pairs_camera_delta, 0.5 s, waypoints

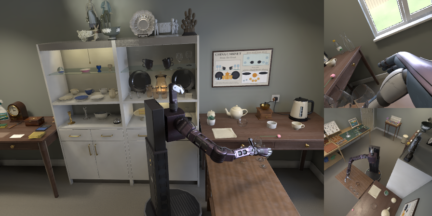R 741 300 1648, 38 8 92, 92 7 -38, 81, tips 13 -11 103, 18 89 104, 4 90 105, -11 91 102, -23 86 87. Base. Camera 1790, -6 -94 -35

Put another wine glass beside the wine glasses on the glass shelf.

position x=+24 y=+62 z=+27 rotation rx=+1.3 ry=+2.7 rz=+1.1 thumb thumb_x=+0 thumb_y=+0 thumb_z=+0 index index_x=+0 index_y=+1 index_z=+0 middle middle_x=+0 middle_y=-1 middle_z=+0 little little_x=+0 little_y=+2 little_z=-2 | base forward=+0 left=+0 turn_left=+0.0
